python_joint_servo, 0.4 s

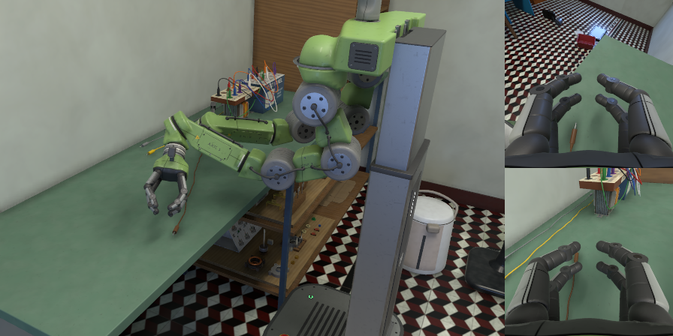R joints -40 5 65 29 65 130 -49, 570 -77 99, 45 -79 -41, -88 -48 -3, 22, tips 18 -19 146, 18 19 147, -18 19 146, -18 -19 146. L joints 14 -27 85 55 63 142 -61, 368 480 116, -33 77 -55, 88 47 13, 22, tips 18 19 146, 18 -19 147, -18 -19 146, -18 19 146. Torso joints 593. Base. Camera -298 1287 742, 41 -80 -44, -88 -47 3
right.servo_j([-0.705, 0.090, 1.136, 0.505, 1.143, 2.271, -0.858])
right.gripper.move(0.022)
right.move_thumb(0.018, -0.019, 0.146)
right.move_index(0.018, 0.019, 0.147)
right.move_middle(-0.018, 0.019, 0.146)
right.move_ring(-0.018, -0.019, 0.146)
left.servo_j([0.236, -0.479, 1.482, 0.967, 1.103, 2.481, -1.073])
left.gripper.move(0.022)
left.move_thumb(0.018, 0.019, 0.146)
left.move_index(0.018, -0.019, 0.147)
left.move_middle(-0.018, -0.019, 0.146)
left.move_ring(-0.018, 0.019, 0.146)
torso.move(0.593)
base.move(0.000, 0.000, 0.000)

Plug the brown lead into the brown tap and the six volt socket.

right.servo_j([-0.618, 0.524, 0.641, 0.306, 1.171, 2.098, -0.570])
right.move_middle(-0.018, 0.020, 0.146)
right.move_ring(-0.018, -0.020, 0.146)
left.servo_j([0.162, -0.565, 1.453, 0.984, 1.095, 2.417, -1.099])
